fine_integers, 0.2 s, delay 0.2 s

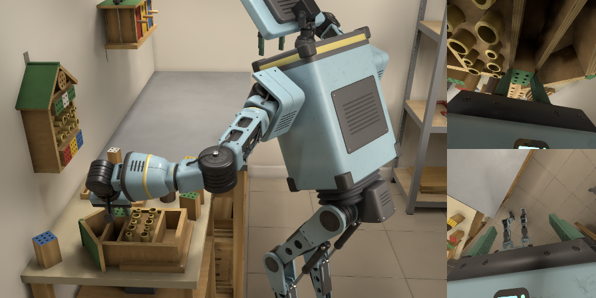R 398 -166 1175, 0 0 -100, 0 -100 0, 110. L 228 692 877, 34 -37 -87, 73 68 -1, 38. Base. Camera -836 1251 1665, 66 -61 -45, -68 -73 -1
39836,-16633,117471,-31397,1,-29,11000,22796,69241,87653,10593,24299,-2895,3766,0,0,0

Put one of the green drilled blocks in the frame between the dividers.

39884,-16566,117435,-31402,2,-19,11000,22799,69150,87557,10601,24361,-2926,4766,7,1,-2
